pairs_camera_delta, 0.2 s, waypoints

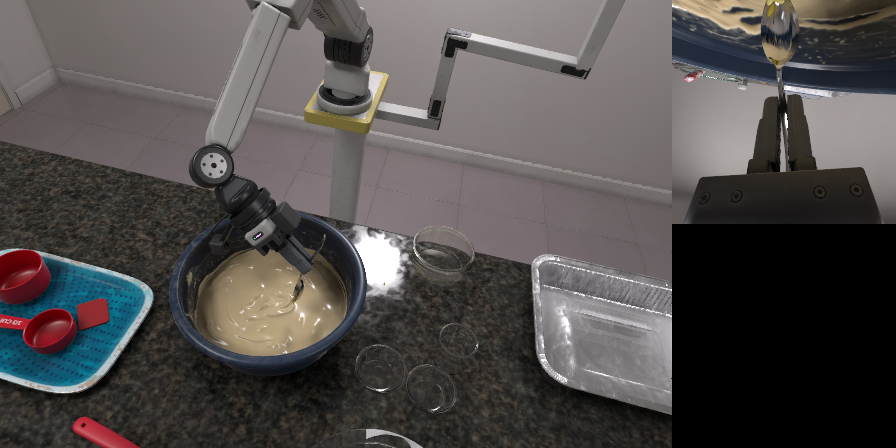R -47 57 651, 65 71 29, 15 -50 85, 5. Camera 658, 6 -70 -71

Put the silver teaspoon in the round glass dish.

position x=+19 y=-18 z=-2 rotation rx=+0.7 ry=-7.8 rz=+4.0 grip=-5
